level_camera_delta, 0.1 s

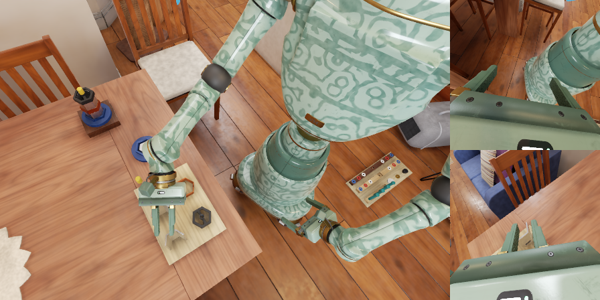R -123 658 117, 3 57 -82, -100 0 -4, 26. L 300 842 220, -45 64 62, 81 0 59, 110. Base. Camera 1544, 5 88 48, 100 -5 0

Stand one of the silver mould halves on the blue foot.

R500501500500500500500 L500501500 B500500500
